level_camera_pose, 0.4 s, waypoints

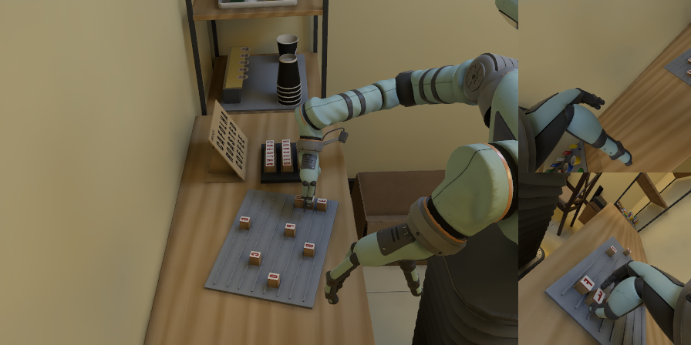R 79 862 986, 0 100 -1, -25 -1 -97, 18, tips 13 18 104, 13 61 105, 5 36 62. L 111 512 411, 0 100 0, 100 0 -3, 81, tips 13 10 103, 18 -89 104, 3 -89 105. Base. Camera 903, -4 62 79, 100 6 0
R520716497500600499475499403018t500500500i500500500m500500500 L528628353500600500600500497081t500500500i500500500m500500500 B500500500

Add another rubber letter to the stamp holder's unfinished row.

R520717497500600499475499403016t500502500i500497500m500501500
